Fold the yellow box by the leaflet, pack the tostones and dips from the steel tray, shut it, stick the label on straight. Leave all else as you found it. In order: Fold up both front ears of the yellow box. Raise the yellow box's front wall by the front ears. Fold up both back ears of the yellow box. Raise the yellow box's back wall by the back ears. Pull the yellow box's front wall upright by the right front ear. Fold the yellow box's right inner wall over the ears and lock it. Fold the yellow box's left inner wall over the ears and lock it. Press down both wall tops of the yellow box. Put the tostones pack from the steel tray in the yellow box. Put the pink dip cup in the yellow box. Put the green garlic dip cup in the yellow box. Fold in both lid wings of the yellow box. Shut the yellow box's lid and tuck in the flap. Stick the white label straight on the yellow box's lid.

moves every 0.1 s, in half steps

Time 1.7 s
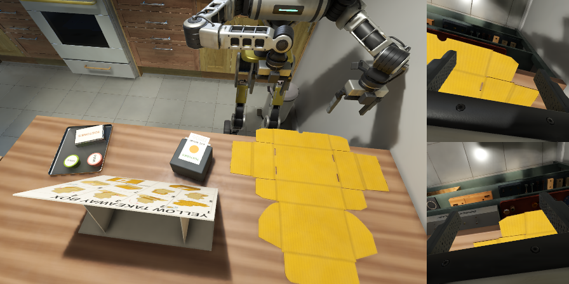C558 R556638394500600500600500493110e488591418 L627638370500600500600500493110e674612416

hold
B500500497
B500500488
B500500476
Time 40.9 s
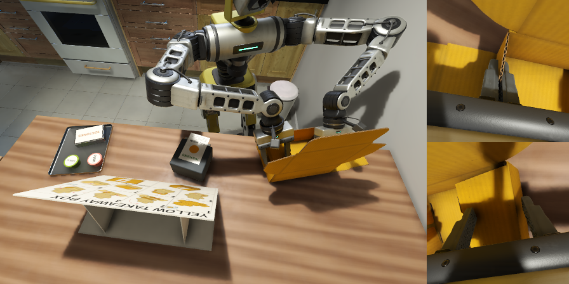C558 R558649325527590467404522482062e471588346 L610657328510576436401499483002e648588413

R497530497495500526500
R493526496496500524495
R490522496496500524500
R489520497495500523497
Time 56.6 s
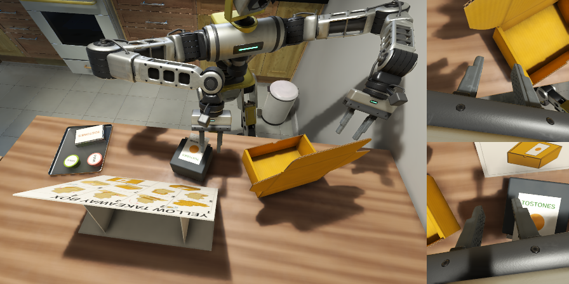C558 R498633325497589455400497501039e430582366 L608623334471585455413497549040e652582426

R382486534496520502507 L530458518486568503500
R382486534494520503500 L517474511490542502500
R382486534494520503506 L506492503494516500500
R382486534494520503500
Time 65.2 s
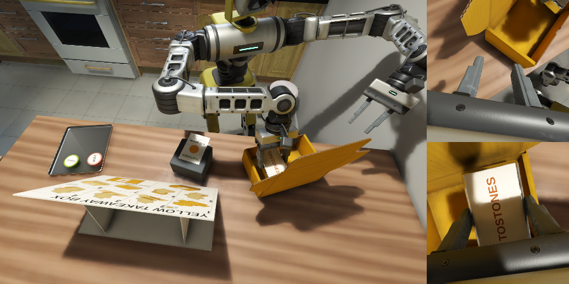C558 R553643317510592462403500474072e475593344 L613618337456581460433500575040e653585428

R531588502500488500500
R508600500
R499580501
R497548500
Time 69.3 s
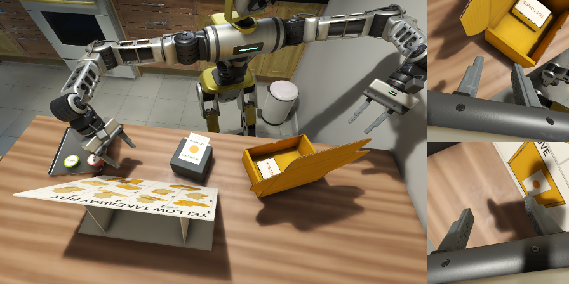C558 R427645325535592485460500409072e404605405 L613618337456581460433500575040e653586428

R379510517500480503500e500500497
R379510517501478501497e502498483
R379510517501478501500e506496467
R408510512500484500500e508498466
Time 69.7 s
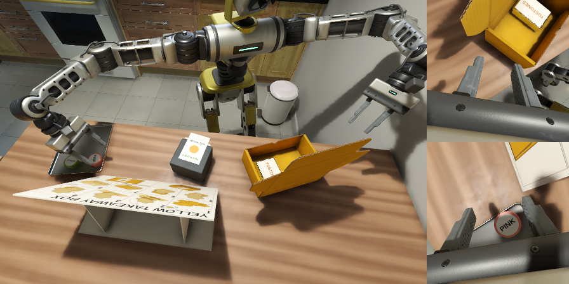C558 R400647329537592490474500403066e405605401 L613617337456581460433500575040e653585428

R456506505
R492502500500498503500
R501500499
hold
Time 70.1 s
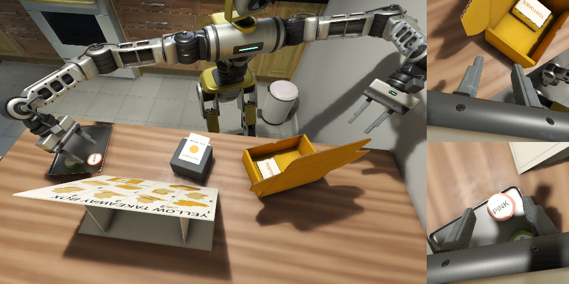C558 R395648330537593491477500403066e406605399 L613618337456581460433500575040e653585428

R499520499500500500497
R497556500
R499572501
R499562501
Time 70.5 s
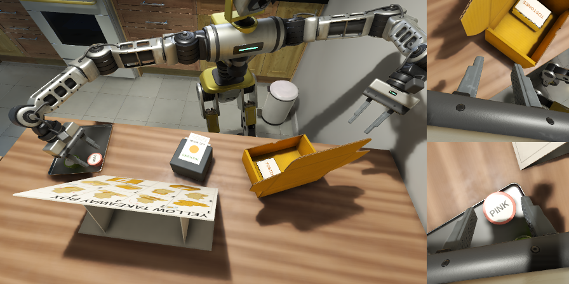C558 R395657330537593491477500403063e406605400 L613618337456581460433500575040e653585428

R500538500
R500516500
hold
hold
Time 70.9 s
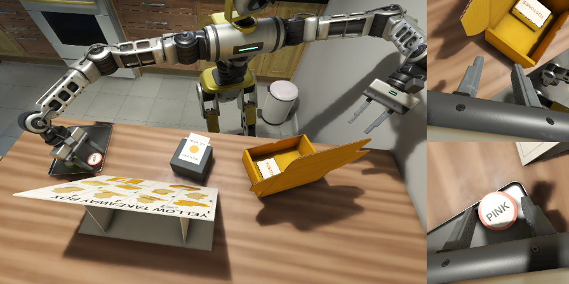C558 R395662330537593491477500403063e406605399 L613618337456581460433500575040e653585428

R500500500500500500497
hold
R500500500500500500497
hold
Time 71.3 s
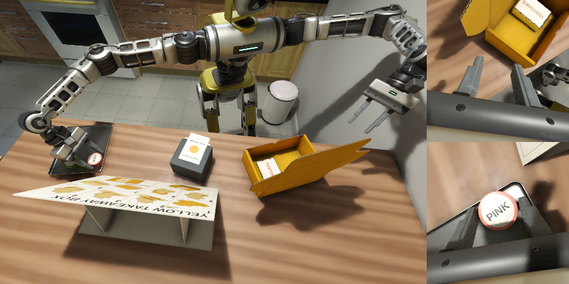C558 R395662330537593491477500403057e406605399 L613618337456581460433500575040e653585428

R500500500501500501497
hold
R501500499500500500497
hold
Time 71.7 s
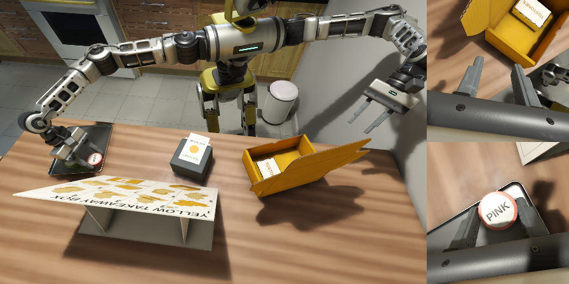C558 R395662330536593492477500403051e406605399 L613618337456581460433500575040e653585428

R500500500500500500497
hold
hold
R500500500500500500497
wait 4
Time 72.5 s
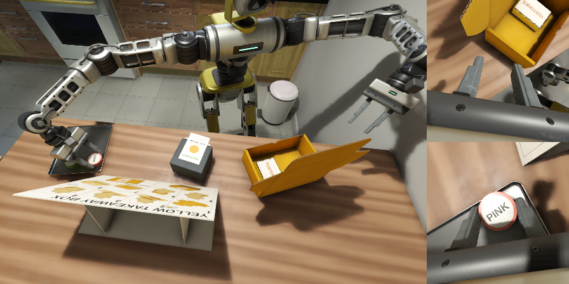C558 R395662330536593492477500403048e406605399 L613618337456581460433500575040e653585428

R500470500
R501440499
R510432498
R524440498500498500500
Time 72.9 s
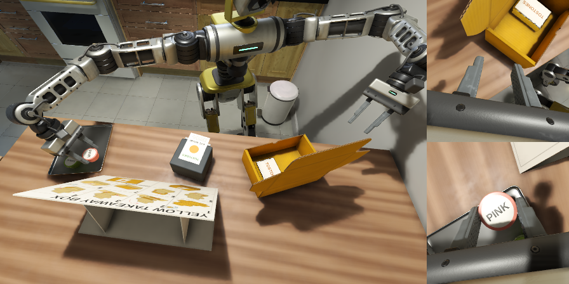C558 R396651330536593492477500403049e406604400 L613618337456581460433500575040e653585428

R558454492500494500500
R593468487500490500508
R613476483500490500500
R618480483499490499500
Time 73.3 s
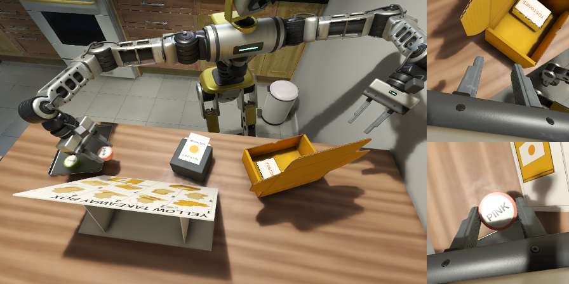C558 R416644327536593494483500401049e405604401 L613618337456581460433500575040e653585428

R621480483500488497508
R621480483501488499500
R621480483500490500500
R620482482499490499500
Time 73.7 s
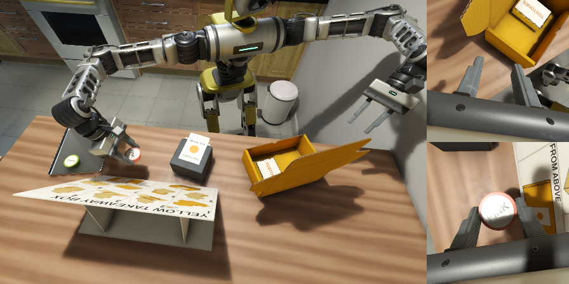C558 R442640323537593497492500400049e407604395 L613618337456581460433500575040e653585428

R620484482500490497500
R621488483501490499500e526490441 Le500500500
R621492483500488500500
R620492482499488499500
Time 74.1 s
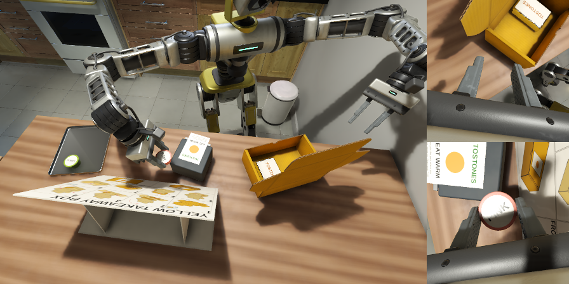C558 R468638319537593500500500400049e412602383 L613618337456581460433500575040e653585428

R621500483500490500500
R623500482500490500500
R621500483499490499500
R620500487499490499500e562490435
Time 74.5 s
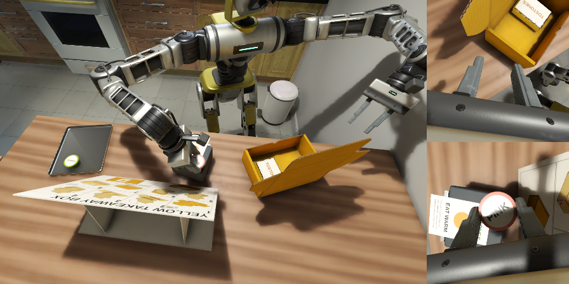C558 R495638316537593503508500400049e424601367 L613618337456581460433500575040e653585428

R620500490500490500500e572484436
R620500496500488500500
R619500503499490499500
R619498509499492499500
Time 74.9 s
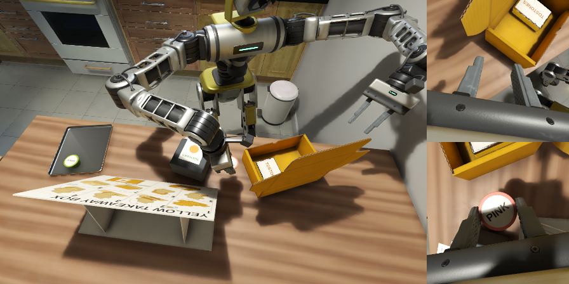C558 R521638316537593506515500401049e440599354 L613618337456581460433500575040e653585428

R618500516500492500500
R618500521500492500500
R618502527499492499500e587490473
R618502533499492499500e590490478
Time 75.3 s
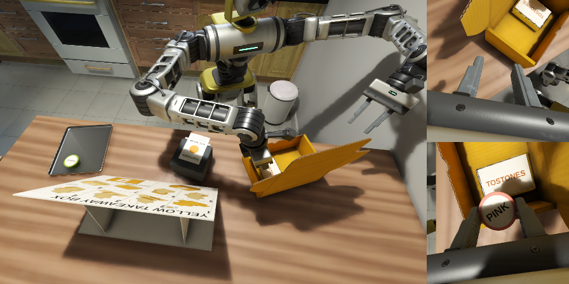C558 R546638321536593508522500402049e459597346 L613618337456581460433500575040e653585428

R618500536500494497500e593492484
R617502537501494499500
R617502537500492500500
R613506536499492499500
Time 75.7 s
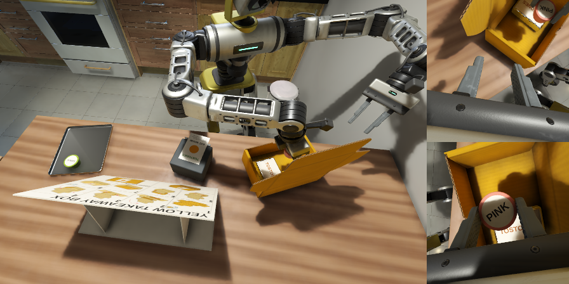C558 R572639329536593510527500404049e481596344 L613618337456581460433500575040e653585428

R588530529499494499500
R557560519
R528590508
R509602503
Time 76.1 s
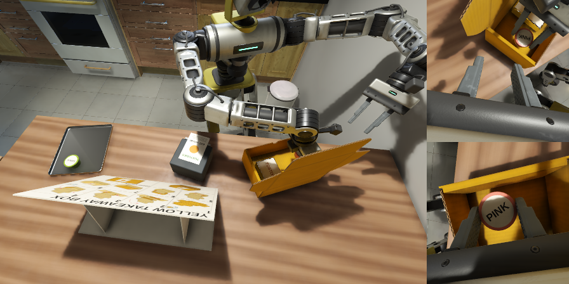C558 R583653332536593511529500404049e494602345 L613618337456581460433500575040e653585428

R500582500
R499548499
R499520499
hold
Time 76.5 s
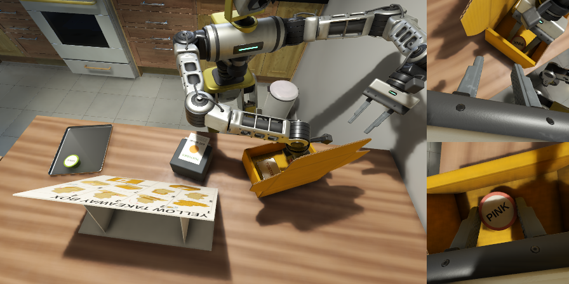C558 R583663332536593511529500404049e493608345 L613618337456581460433500575040e653585428

hold
R500498500500500500510
hold
hold
R500500500
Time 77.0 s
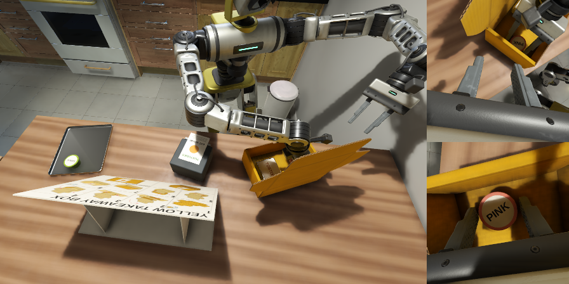C558 R583662332536593511529500404059e493608345 L613618337456581460433500575040e654585428

R500492500
R500448500
R496400499
R483390495500502500500
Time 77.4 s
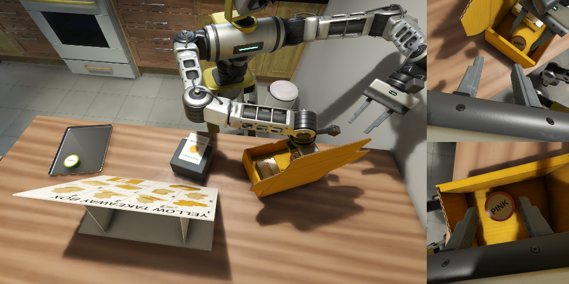C558 R582648332536593510529500404059e493603345 L613618337456581460433500575040e654585428

R462412488501504501500
R424450475501510501500
R392480466500514500500e398484494
R378496463501516501500
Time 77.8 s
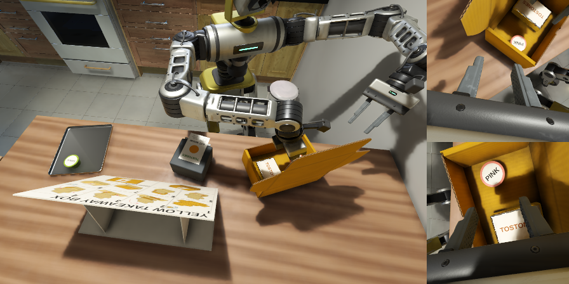C558 R564639326537593508521500402059e479596344 L613618337456581460433500575040e654585428

R379496462501516501500
R379498462501516501500
R378498463500516503500
R376500470500516503500
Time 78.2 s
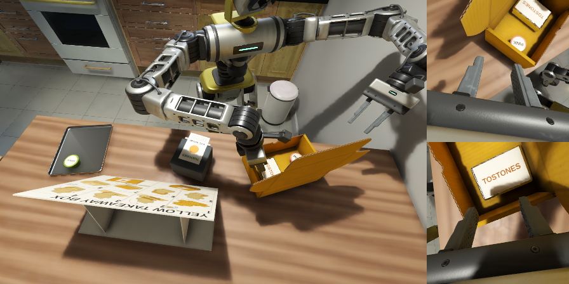C558 R538638318536593503508500400059e456597347 L613618337456581460433500575040e653585428

R378500474501516501500
R377502482501518501500
R377502487501520501500
R375504491500522503500e419500556
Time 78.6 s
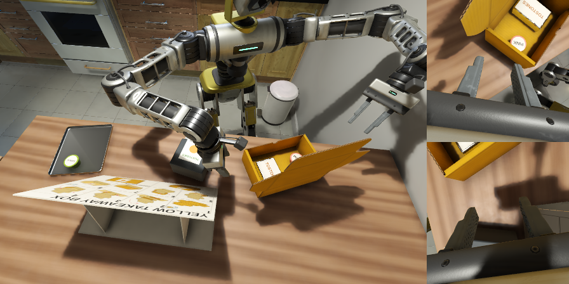C558 R511639315536593499494501400059e436599356 L613618337456581460433500575040e653585428

R375506497500522503503
R374506504501522501500
R373508508501522501500
R373508511500524503500
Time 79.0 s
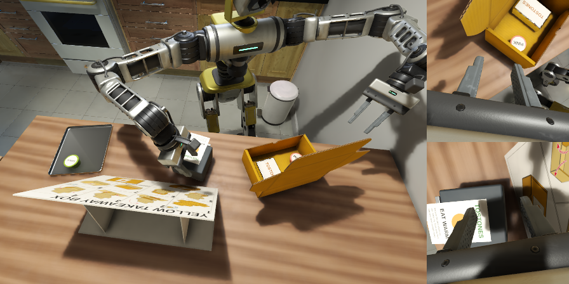C558 R483640316535594493477501403062e420601371 L613618337456581460433500575040e653585428

R374510513500524503500
R374510513501522501500
R373510511501522501500
R372508513500524503500
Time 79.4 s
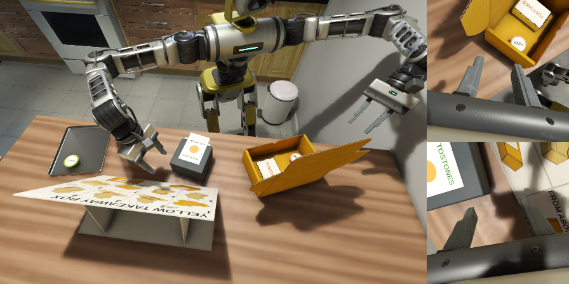C558 R456642318532594488461501408062e410603388 L613618337456581460433500575040e653585428

R373508514500524503500
R373510514501524501500
R373510511501524501503
R373510511500524503500
